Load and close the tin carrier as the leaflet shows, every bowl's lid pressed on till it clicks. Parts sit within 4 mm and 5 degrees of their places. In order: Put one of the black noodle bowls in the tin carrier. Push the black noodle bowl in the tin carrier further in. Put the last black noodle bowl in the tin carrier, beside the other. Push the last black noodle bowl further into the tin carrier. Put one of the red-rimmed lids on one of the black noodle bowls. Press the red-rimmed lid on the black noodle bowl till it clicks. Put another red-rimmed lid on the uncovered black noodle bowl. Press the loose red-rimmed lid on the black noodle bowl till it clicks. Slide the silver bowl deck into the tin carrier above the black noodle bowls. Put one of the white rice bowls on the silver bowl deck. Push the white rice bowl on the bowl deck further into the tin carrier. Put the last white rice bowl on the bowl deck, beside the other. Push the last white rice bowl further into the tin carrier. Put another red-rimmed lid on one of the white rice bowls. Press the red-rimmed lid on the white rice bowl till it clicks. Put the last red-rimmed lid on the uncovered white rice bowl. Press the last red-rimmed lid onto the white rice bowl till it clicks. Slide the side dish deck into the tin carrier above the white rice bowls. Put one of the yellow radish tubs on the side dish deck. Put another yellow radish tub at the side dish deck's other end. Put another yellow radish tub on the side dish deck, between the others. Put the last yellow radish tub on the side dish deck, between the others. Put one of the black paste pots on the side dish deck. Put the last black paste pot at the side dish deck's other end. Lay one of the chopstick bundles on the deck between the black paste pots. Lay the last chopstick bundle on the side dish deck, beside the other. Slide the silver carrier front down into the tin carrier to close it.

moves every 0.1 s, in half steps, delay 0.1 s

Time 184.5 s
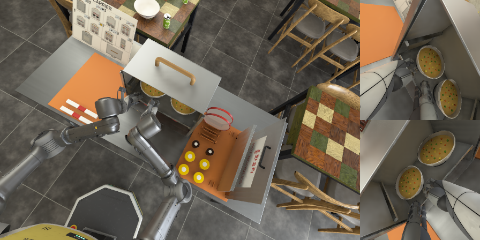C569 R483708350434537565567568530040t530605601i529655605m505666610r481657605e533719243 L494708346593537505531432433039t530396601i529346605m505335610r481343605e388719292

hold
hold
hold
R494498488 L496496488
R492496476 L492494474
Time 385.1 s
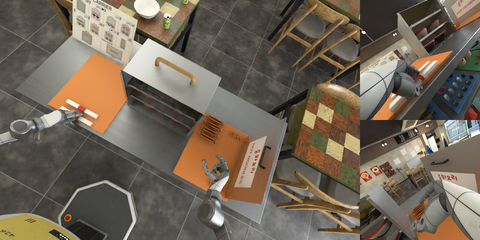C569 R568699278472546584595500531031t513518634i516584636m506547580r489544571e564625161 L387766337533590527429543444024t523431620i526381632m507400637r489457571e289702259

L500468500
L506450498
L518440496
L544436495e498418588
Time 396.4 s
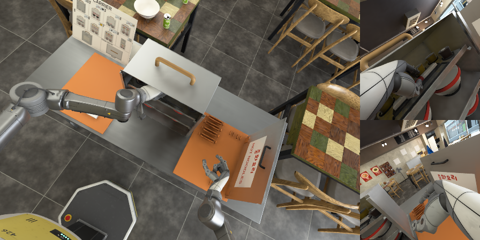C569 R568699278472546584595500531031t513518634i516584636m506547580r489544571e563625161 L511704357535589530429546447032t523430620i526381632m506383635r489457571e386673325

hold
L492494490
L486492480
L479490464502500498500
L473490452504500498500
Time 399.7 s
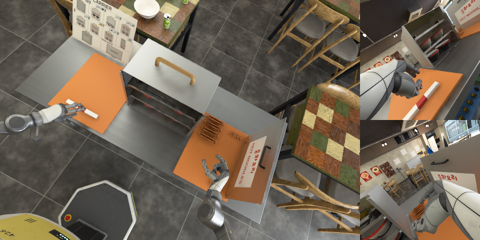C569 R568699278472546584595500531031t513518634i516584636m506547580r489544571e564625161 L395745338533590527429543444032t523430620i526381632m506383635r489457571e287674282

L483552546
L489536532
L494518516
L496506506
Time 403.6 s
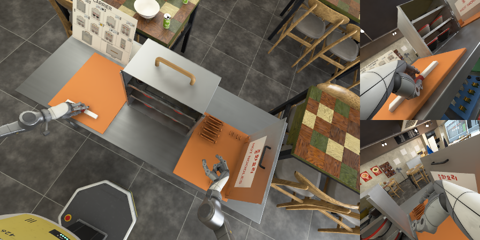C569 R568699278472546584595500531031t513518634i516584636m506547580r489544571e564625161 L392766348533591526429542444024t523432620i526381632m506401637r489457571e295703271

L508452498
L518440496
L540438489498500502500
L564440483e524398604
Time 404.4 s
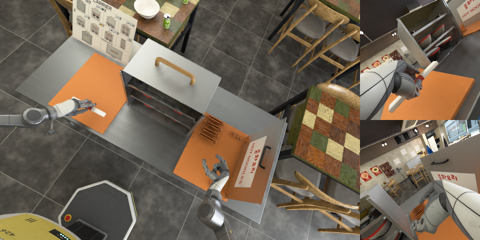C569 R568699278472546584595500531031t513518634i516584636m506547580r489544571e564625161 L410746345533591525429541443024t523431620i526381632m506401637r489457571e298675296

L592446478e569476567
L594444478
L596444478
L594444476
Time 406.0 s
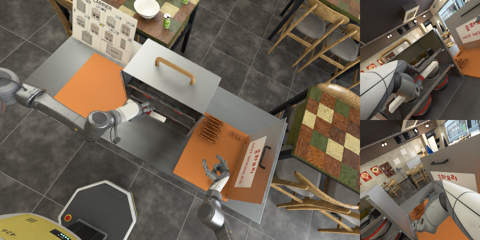C569 R568699278472546584595500531031t513518634i516584636m506547580r489544571e563625161 L489704328530593522428537441024t523431620i526381632m506401637r489457571e370661329

L524482492500500498500e532494497
L508492496
hold
hold
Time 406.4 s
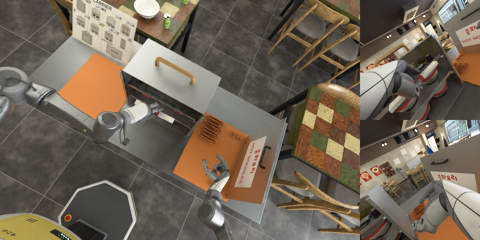C569 R568699278472546584595500531031t513518634i516584636m506547580r489544571e563625161 L496700326530593522428537441024t523431620i526381632m506401637r489457571e378659329

hold
hold
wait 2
L494498500
hold
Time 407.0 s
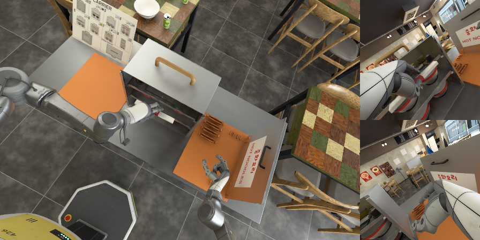C569 R568699278472546584595500531031t513518634i516584636m506547580r489544571e563625161 L496700326530593522428538441024t523431620i526381632m506401637r489457571e378659329

hold
hold
L504498514
L515498530498502500500
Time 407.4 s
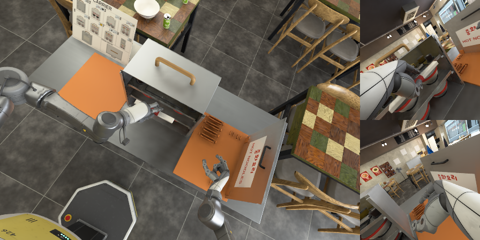C569 R568699278472546584595500531031t513518634i516584636m506547580r489544571e563625161 L496700326530593522428538441024t523431620i526381632m506401637r489457571e377659329

L525500550
L529500559496502500500e516488500
L527500560496502498500e516488500
L523500552
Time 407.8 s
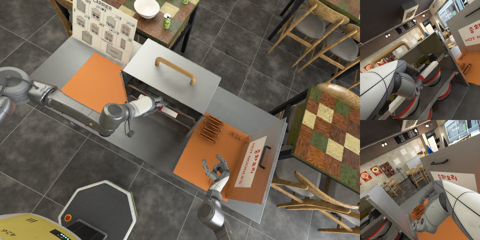C569 R568699278472546584595500531031t513518634i516584636m506547580r489544571e563625161 L501701335530593520427536442024t523431620i526381632m506401637r489457571e379658329

L519504542
L515504536
L511504530
L508504524
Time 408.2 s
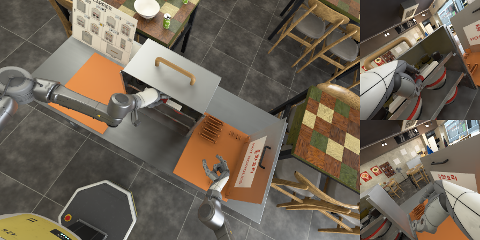C569 R568699278472546584595500531031t513518634i516584636m506547580r489544571e563625160 L505702345531593519427536442024t523431620i526381632m506401637r489457571e382657329

L506504518
L504502512
L500500506
hold
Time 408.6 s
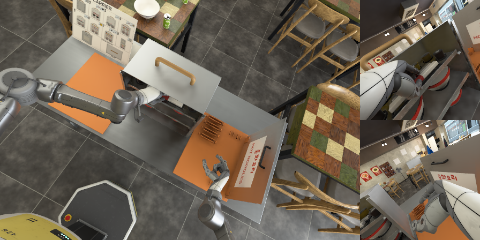C569 R568699278472546584595500531031t513518634i516584636m506547580r489544571e563625160 L508703349531593519427536442024t523431620i526381632m506401637r489457571e384658328

hold
hold
Lt500498501m500492500
Lt501497500
Lt501496500m499492500
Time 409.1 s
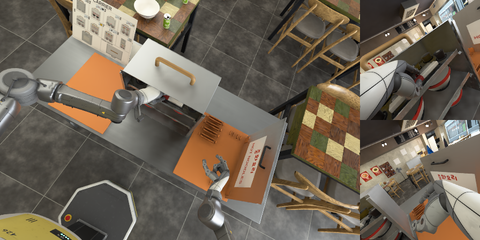C569 R568699278472546584595500531031t513518634i516584636m506547580r489544571e563625160 L508703350531593519427536442024t523431620i526381632m506399637r489457571e384658328

Lt500499500m500492499
Lt500502500m500492499
Lm501493499
hold
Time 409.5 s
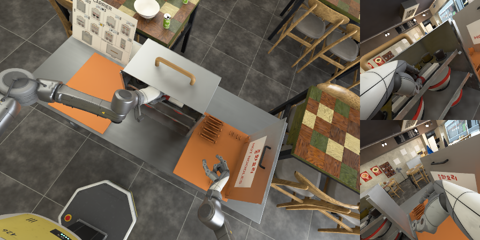C569 R568699278472546584595500531031t513518634i516584636m506547580r489544571e563625160 L508703350531593519427536442028t523428620i526381632m506388636r489457571e384658328

Lm500498499
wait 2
L496496498506500498500
L496496496510500496500
L494494490514500492500
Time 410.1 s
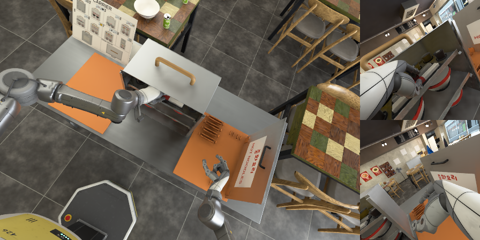C569 R568699278472546584595500531031t513518634i516584636m506547580r489544571e563625160 L508703350531593520427537442031t523430620i526381632m506384635r489457571e384659328

L490494482516500492500
L483494470514500492500e488520498
L477496460510500494500
L471496447
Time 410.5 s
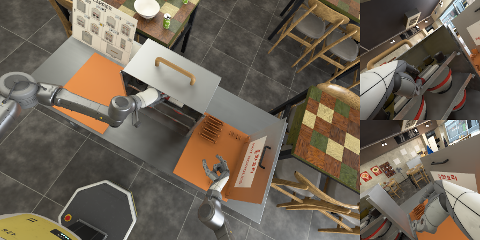C569 R568699278472546584595500531031t513518634i516584636m506547580r489544571e563625160 L506702347536589529430546446031t523430620i526381632m506384635r489457571e381664328

L465496439502500500500
L465494433e486506500
L465494435e490502500
L471496447e492502500
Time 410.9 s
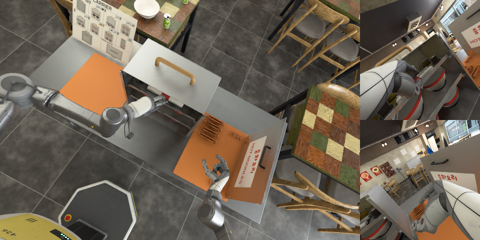C569 R568699278472546584595500531031t513518634i516584636m506547580r489544571e563625160 L500701335537587532431549447031t523430620i526381632m506384635r489457571e377666328

L477498462e496504500
L488498478e500502500
L494500488e502500500
hold
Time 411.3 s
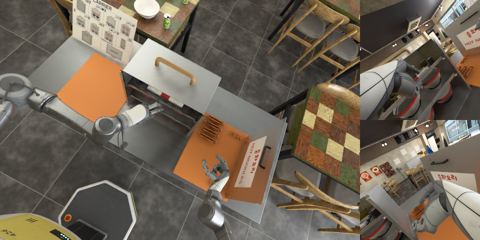C569 R568699278472546584595500531031t513518634i516584636m506547580r489544571e563625161 L496701326537587532430549447031t523430620i526381632m506384635r489457571e376667328

L496498498
hold
hold
hold
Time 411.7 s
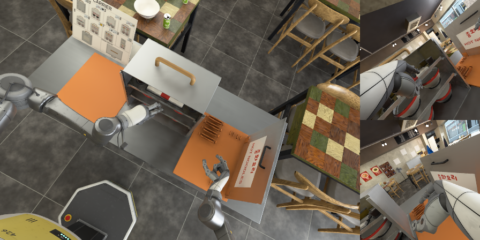C569 R568699278472546584595500531031t513518634i516584636m506547580r489544571e564625161 L496701326537587532430549447031t523430620i526381632m506384635r489457571e376667328

Rt500497501i501504501m500500505r500500501
Rt498489502i501513502m499502521r500498514
Rt497480501i504519501m498524545r499507540
Rt496477498i506519499m498558547r498548557
Rt498484497i505514497m500555530r499567543
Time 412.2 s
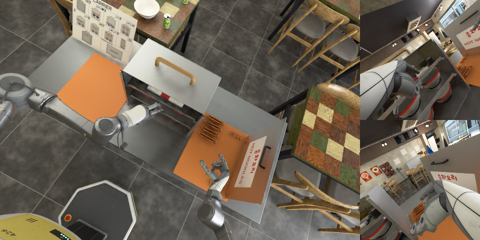C569 R568699278472546584595500531061t510502636i519601637m505558617r488544601e563625161 L496701326537587532430549447031t523430620i526381632m506384635r489457571e376666328

Ri505509498m502539509r501557517
Rm502517501r501523500
Rr501510498
Lt498508504i500506502m501511501
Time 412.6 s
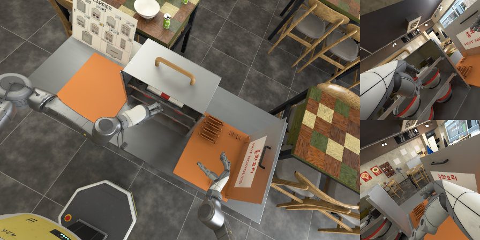C569 R568699278472546584595500531104t509490633i525613635m506611636r489608632e563625161 L496701326537587532430549447031t523430620i526381632m506384635r489457571e376666328

Lt490552514i500525503m501523500
Lt489559513i500521502m500517500
Lt491549507i500509500m500505500
Lt495530500i500494500m500494500
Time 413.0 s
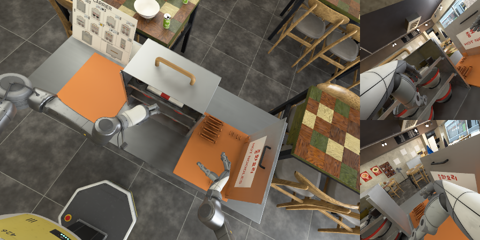C569 R568699278472546584595500531104t509490633i525613635m506612636r489613631e564625161 L496701326537587532430549447060t514480634i526404635m507403635r489457571e376666328

Lt497517500i500493500m500490500
Lt498511500i500490500m500489500
Lt498511499m500490500
hold
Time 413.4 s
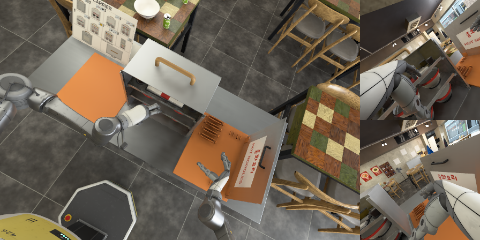C569 R568699278472546584595500531104t509490633i525613635m506612636r489613631e564625161 L496701326537587532430549447095t510503634i526392636m507391636r489457571e376666328

Li500497499
Rt500502501r500498500 Lt500498500i499500500m500501500
R500492500510502502500t501507501i500496501m500496500r500495500 L484496498504500496500t501494501i500505500m500504500
R502484500522506508500t502510501i500492501m500493500r500492500 L466490501506500492500t501491501i500509501m500508500
R506474502538512513500t502511500i500490500m500490500r500490500 L440486505510500484500t502490500i500510500m500510500
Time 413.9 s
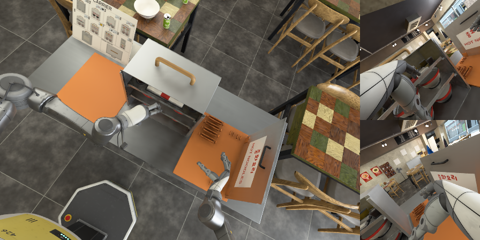C569 R569698278472544586595500531103t509493634i525611635m506611636r489611631e564625161 L495701326538587533431550448100t509506634i525391635m507389635r489457571e375667328

R506462506552516519500t502510500i500490500m500490500r500490500 L418482507516500478500t502490500i500510500m500510500e410528494
R506456508562514525500t502509500i500491500m500489500r500489500 L402478508520500474500t501491500i500510500m500510500e392532486
R508452508571512531500t502510500i500490500m500489500r500489500 L392476510521500472500t501491500i500510500m500511500e378532476
R508452506575506535500t502510500i500490500m500489500r500489500 L388476510521502472500t502490500i500510500m500511500e369532464
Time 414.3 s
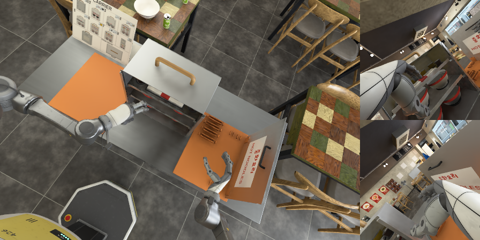C569 R571691280478510597597504522076t511506634i525598636m506598636r489598631e565630164 L481697328549577541439564453075t511494634i525405636m507401635r489457571e357672327

R506454504575500537500t502510500i500490500m500489500r500490500 L388478512521500470500t502491500i500510500m500511500e369524458
R504454504575494539500t502510500i500490500m500489500r500490500 L388478512521500470500t502491500i500511500m500511500e373516450
R500456504573490539500t501509500i500490500m500489500r500489500 L390478510521500470500t501491500i500511500m500511500e379506446
R498458502573484541500t501509500i500490499m500490499r500489500 L388478512521500470500t501491500i500511500m500511500e385494442
